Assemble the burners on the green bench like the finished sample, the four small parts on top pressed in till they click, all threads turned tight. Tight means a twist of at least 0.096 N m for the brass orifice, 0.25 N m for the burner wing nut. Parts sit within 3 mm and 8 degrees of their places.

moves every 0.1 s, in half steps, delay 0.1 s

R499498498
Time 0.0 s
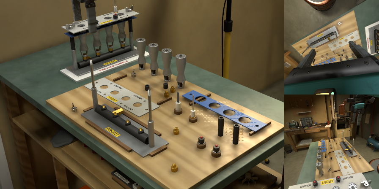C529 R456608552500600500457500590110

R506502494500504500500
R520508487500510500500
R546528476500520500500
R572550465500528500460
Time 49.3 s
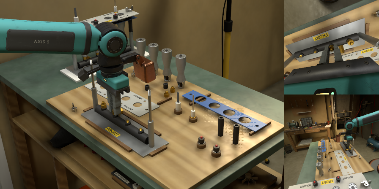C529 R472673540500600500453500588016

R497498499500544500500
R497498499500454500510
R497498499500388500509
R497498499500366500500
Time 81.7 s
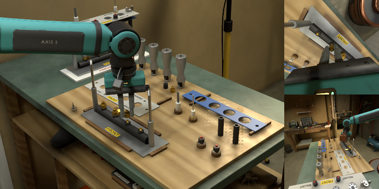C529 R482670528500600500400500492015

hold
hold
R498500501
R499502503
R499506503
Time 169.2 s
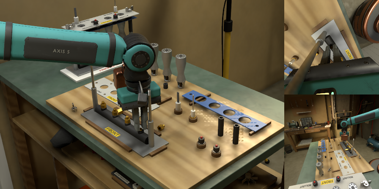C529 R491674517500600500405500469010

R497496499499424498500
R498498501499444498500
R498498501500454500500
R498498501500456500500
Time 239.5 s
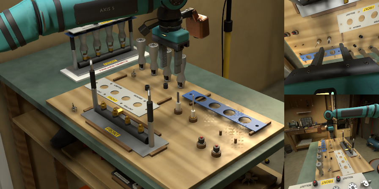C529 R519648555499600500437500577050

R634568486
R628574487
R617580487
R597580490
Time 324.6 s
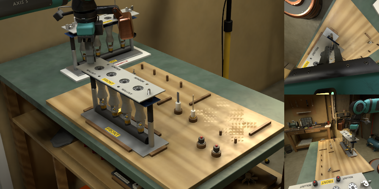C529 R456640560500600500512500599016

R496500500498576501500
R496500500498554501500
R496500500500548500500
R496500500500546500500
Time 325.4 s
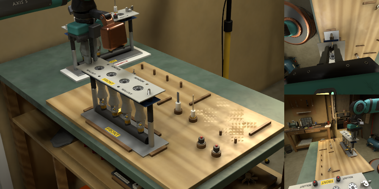C529 R456640560500600500564500577016

R497500502500366500500
R499498498500364500500
R499498498500364500500
R499496498500364500500
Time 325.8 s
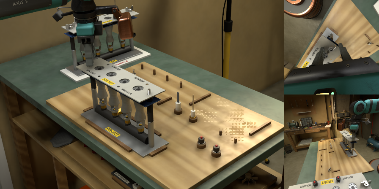C529 R456640560500600500490500599046

R497498499501364502500
R497498499501364502500
R499498498500364500500
R499498498500364500500
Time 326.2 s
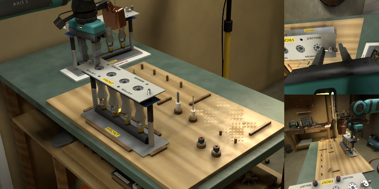C529 R456640560500600500419500559046

R498496497500364500500
R496498498501366502500
R497498499501366502500
R499498498500364500500
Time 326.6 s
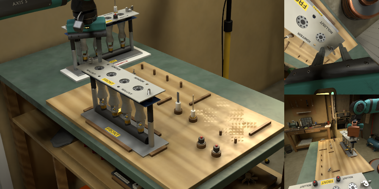C529 R456640560500600500401500489046

R499498498500374500500
R499498498500448500500
R499498498500538500460
R499498498500608500460
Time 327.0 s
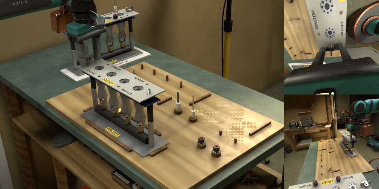C529 R456640560500600500429500429046

R499498498500632500460
R499496498500636500477
R499496498500636500500
R497496499500636500500
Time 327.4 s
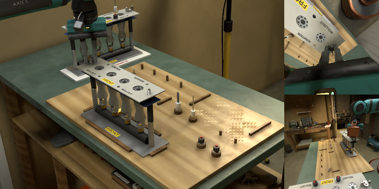C529 R456640560500600500400500500017

R497496499500636500500
R497496499500636500500
R496496498500636500500
R496496498499636498500
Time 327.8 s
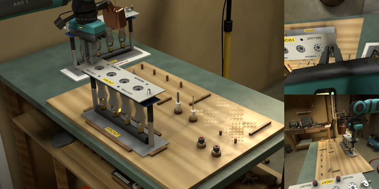C529 R456640560500600500433500574017

R496496498499636498500
R497496499500636500500
R497496499500636500500
R497496499500636500500
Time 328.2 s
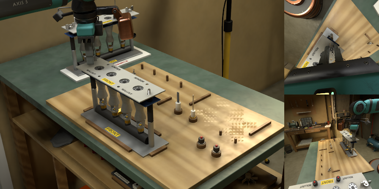C529 R456640560500600500511500599017

R497496499500630500500
R497496499500594500500
R497496499500550500500
hold
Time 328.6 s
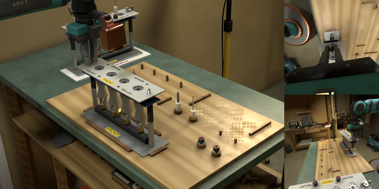C529 R456640560500600500570500572017

hold
hold
R497496499500500500529
R497496499500496500500
R497496499500460500500
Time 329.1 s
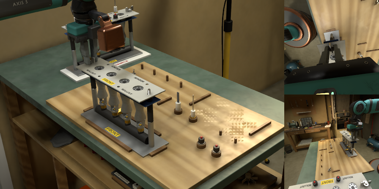C529 R456640560500600500575500566018

R497498499500420500500
R499498498500390500500
R499498498500380500500
R499498498500378500500
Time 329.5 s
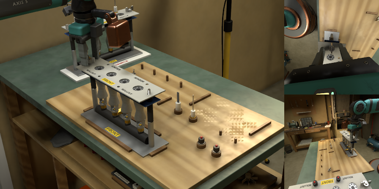C529 R456640560500600500545500589046

R497498499500378500500
R497498499502380499500
R499498498502380499500
R499498498501380502500
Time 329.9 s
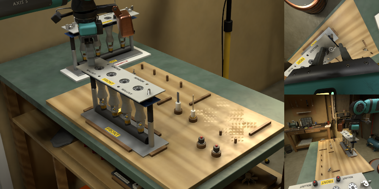C529 R456640560500600499472501596046

R499498498500378500500
R499498498500378500500
R499498498500378500500
R499496498501380502500
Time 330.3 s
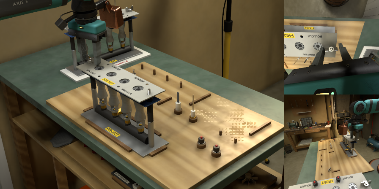C529 R456640560500600500414500551046

R499498498501380502500
R499498498501380502500
R497498499500378500500
R497498499500378500500
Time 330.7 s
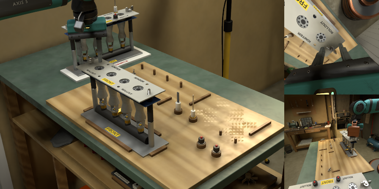C529 R456640560500600500401500488046

R497498499500394500500
R499498498500468500500
R499498498500552500460
R499498498500612500460
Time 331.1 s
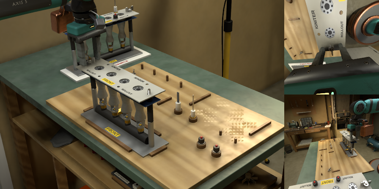C529 R455640560500600500432500427046

R499498498500632500462
R499498498500636500500
R499498498500636500500
R499498498500636500500
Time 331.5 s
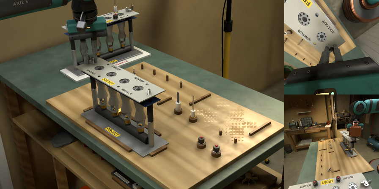C529 R456640560500600500400500491016

R496498498500636500500
R496496498499636498500
R496496498499636498500
R496496498500636500500
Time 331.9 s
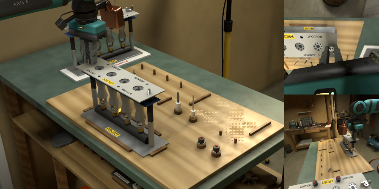C529 R456640560500600500427500568016

R497496499500636500500
R497496499500636500500
R497496499500636500500
R497496499500636500500
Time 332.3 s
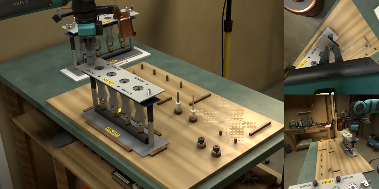C529 R456640560500600500502500600016

R497496499500620500500
R497496499500542500500
R497496499500454500530
R497496499500388500500
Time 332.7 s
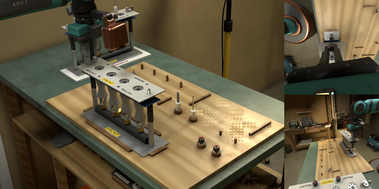C529 R456640560500600500565500576016

R497496499500368500500
R497498499500364500500
R499498498500364500500
R499498498500364500500
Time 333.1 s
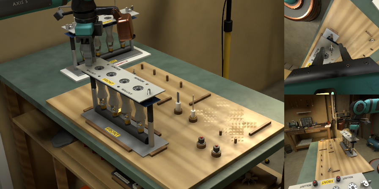C529 R456640560500600500498500600046

R499498498500364500500
R497498499500364500500
R499498498500364500500
R499498498501364502500
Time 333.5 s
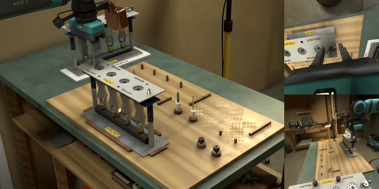C529 R456640560500600499424500565046

R499498498501364502500
R499498498501364502500
R499498498500366500500
R499498498500366500500
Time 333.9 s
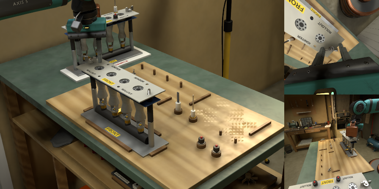C529 R456640560500600500401500487046

R497498499500380500500
R497498499501456502500
R499498498501546502460
R499498498500612500460
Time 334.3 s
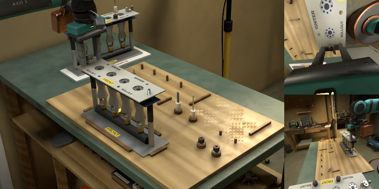C529 R455640560500600500432500427046

R499498498500634500467
R497498499500636500500
R497498499500636500500
R497498499499636498500
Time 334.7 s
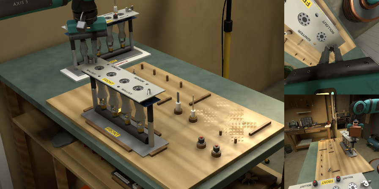C529 R456640560500600500400500492016

R497498499499636498500
R497498499499636498500
R497498499500636500500
R497498499500636500500
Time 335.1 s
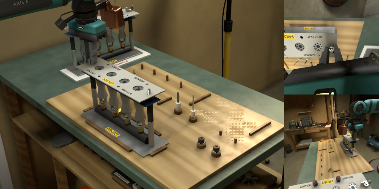C529 R456640560500600500420500560016

R497498499500636500500
R497498499499636498500
R497498499499636498500
R497498499500636500500
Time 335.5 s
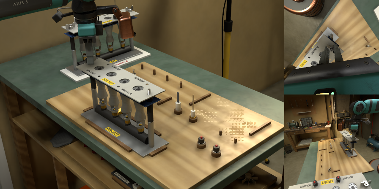C529 R456640560500600500502500600016

R497498499500628500500
R497498499500590500500
hold
hold
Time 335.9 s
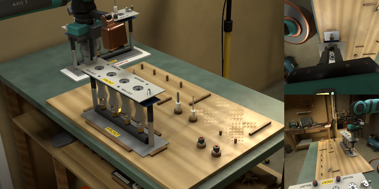C529 R456640560500600500567500575016

hold
hold
R497498499500502500530
R497498499500496500500
R497498499500462500500
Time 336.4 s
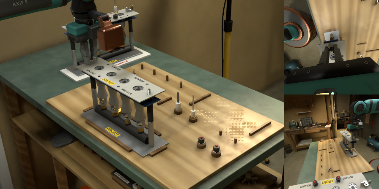C529 R456640560500600500575500566022

R499496498500420500500
R499496498500390500500
R499498498500380500500
R497498499500378500500
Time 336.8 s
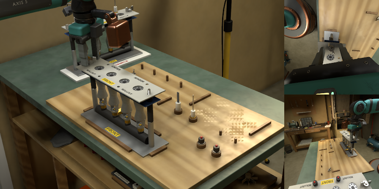C529 R456640560500600500553500585046

R497498499500378500500
R499498498500378500500
R499498498500380500500
R499498498501380502500
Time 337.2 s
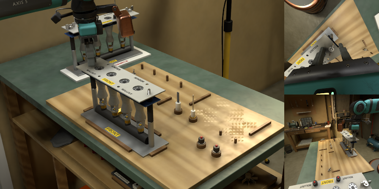C529 R456640560500600500471500596046

R499498498501380502500
R499498498501378502500
R499498498502378499500
R497498499502378499500
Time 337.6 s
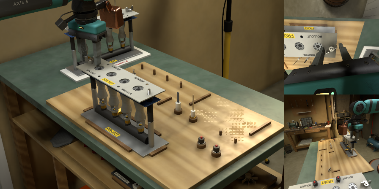C529 R456640560500600500414500551046

R496496498500380500500
R499498498500380500500
R499498498500380500500
R499498498500380500500
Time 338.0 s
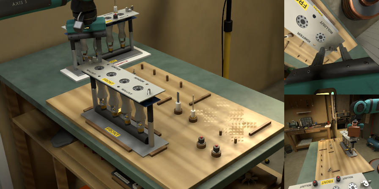C529 R455640560500600500402500479046

R499498498500394500500
R499498498500466500500
R499498498501550502460
R497498499500612500460
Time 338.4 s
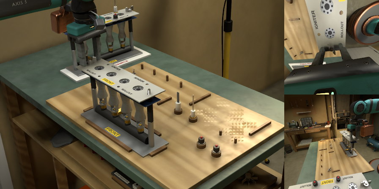C529 R456640560501600500432501427046

R497498499500634500462
R497498499500638500500
R497498499500636500500
R497498499500636500500
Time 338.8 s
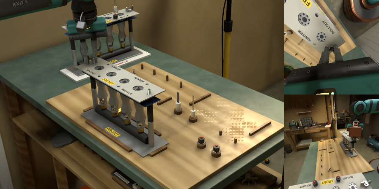C529 R456640560500600500400500492016

R497498499500636500500
R497498499500636500500
R497498499500636500500
R497498499500636500500
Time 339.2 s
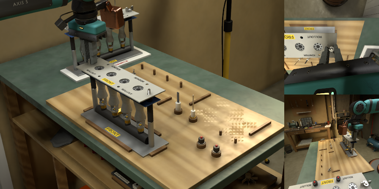C529 R456640560500600500427500569016

R497498499500636500500
R497498499500636500500
R497498499500636500500
R497498499500636500500
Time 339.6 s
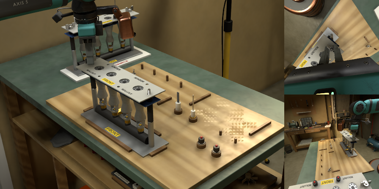C529 R456640560500600500502500600016

R497498499500620500500
R497498499500542500500
R497498499500454500530
R497498499500388500500
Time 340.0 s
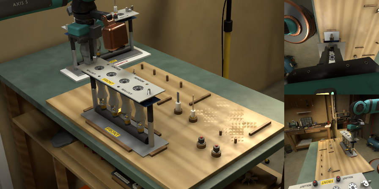C529 R456640560500600500565500576016

R497498499500366500500
R499498498500364500500
R499496498500364500500
R499496498502364499500
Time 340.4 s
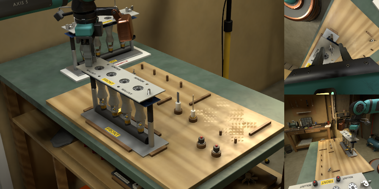C529 R456641560500600500508500600046

R499498498502364499500
R499498498502364499500
R499498498500364500500
R499498498500364500500
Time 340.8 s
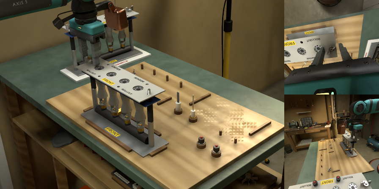C529 R456640560500600500424500565046

R499498498500364500500
R497498499501364502500
R497498499501366502500
R499498498500366500500
